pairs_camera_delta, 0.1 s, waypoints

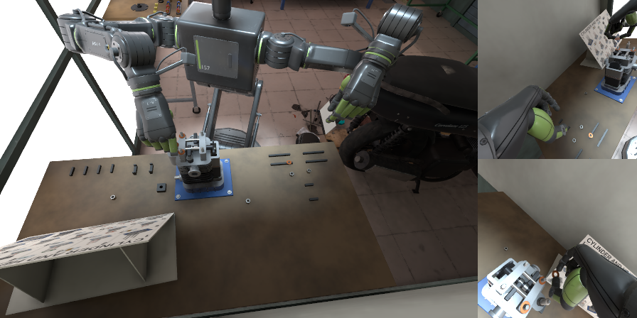R -161 -30 553, 1 54 84, 29 80 -52, 5, tips 18 32 107, 18 59 108, 7 44 63, -10 42 56, -22 41 51. L 241 -120 579, -28 47 84, 32 -77 55, 17, tips 15 -24 125, 15 -69 125, 6 -43 75, -10 -40 66, -21 -39 60. Base. Camera 1498, 3 -55 -83

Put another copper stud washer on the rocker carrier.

R: position x=+43 y=-16 z=-3 rotation rx=-0.1 ry=+0.0 rz=-0.4 grip=-5 thumb thumb_x=+0 thumb_y=+3 thumb_z=-2 index index_x=+0 index_y=-5 index_z=-2 middle middle_x=+0 middle_y=+0 middle_z=+0 ring ring_x=+1 ring_y=-1 ring_z=+0 little little_x=+1 little_y=-1 little_z=+1 | L: position x=-1 y=-1 z=+0 grip=-1 thumb thumb_x=+0 thumb_y=-1 thumb_z=-1 index index_x=+0 index_y=+0 index_z=+0 middle middle_x=+0 middle_y=+0 middle_z=+0 ring ring_x=+0 ring_y=+0 ring_z=+0 little little_x=+0 little_y=+0 little_z=+0 | base forward=+0 left=+0 turn_left=+0.0
